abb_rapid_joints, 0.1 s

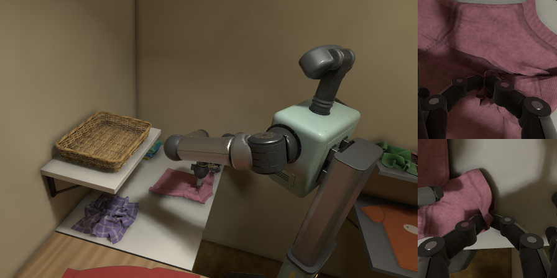R joints 14 1 -7 84 -63 -81 126, 539 -101 831, 19 12 -97, 56 -83 1, 0, tips 0 -11 144, 23 78 145, 0 5 148, -23 78 145. L joints 68 17 -100 83 -64 -23 106, 502 40 839, 10 -6 -99, -68 73 -11, 0, tips 0 6 145, 23 -89 140, 0 -12 146, -23 -78 145. Torso joints 864. Base. Camera -250 872 1833, 56 -64 -53, -69 -71 13
T_ROB_R: MoveAbsJ [13.9,1.0,-7.4,84.2,-62.5,-80.8,126.5], vmax, fine, tool0;
T_ROB_R: g_MoveTo 0.0;
T_ROB_R: Set_thumb [0.0,-10.6,143.8];
T_ROB_R: Set_index [23.0,77.6,144.9];
T_ROB_R: Set_middle [0.0,5.0,147.7];
T_ROB_R: Set_ring [-23.0,77.9,144.8];
T_ROB_L: MoveAbsJ [67.7,17.4,-100.3,83.4,-64.5,-22.7,105.6], vmax, fine, tool0;
T_ROB_L: g_MoveTo 0.0;
T_ROB_L: Set_thumb [0.0,5.7,144.7];
T_ROB_L: Set_index [23.0,-89.0,140.0];
T_ROB_L: Set_middle [0.0,-11.5,146.1];
T_ROB_L: Set_ring [-23.0,-77.8,144.9];
Set_torso [864.5];
Set_base [0.0,0.0,0.0];

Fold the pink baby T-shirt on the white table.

T_ROB_R: g_MoveTo 0.5;
T_ROB_R: Set_thumb [0.0,16.2,128.2];
T_ROB_R: Set_index [23.0,78.1,144.7];
T_ROB_R: Set_middle [0.0,-37.5,114.4];
T_ROB_R: Set_ring [-23.0,78.7,144.5];
T_ROB_L: MoveAbsJ [68.0,18.2,-100.0,84.7,-64.6,-22.6,105.5], vmax, fine, tool0;
T_ROB_L: g_MoveTo 0.5;
T_ROB_L: Set_thumb [0.0,-21.9,127.1];
T_ROB_L: Set_index [23.0,-88.6,140.6];
T_ROB_L: Set_middle [0.0,30.0,118.5];
T_ROB_L: Set_ring [-23.0,-78.2,144.7];
